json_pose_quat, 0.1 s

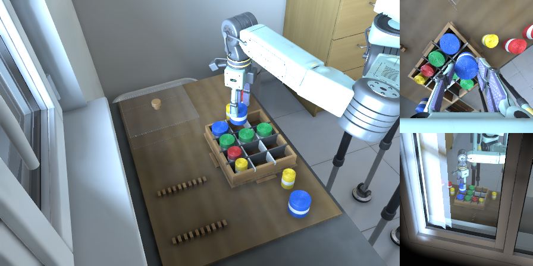R 603 -139 134, 0 0 -100, -74 -67 0, 48. Base. Camera 950 540 781, -22 -68 -70, -93 37 -7
{"arm": {"position": [0.603, -0.139, 0.134], "rotation": [0.001, 0.915, -0.404, 0.001], "gripper": 0.048}, "base": [0.000, 0.000, 0.000]}

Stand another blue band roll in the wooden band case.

{"arm": {"position": [0.603, -0.140, 0.132], "gripper": 0.040}}
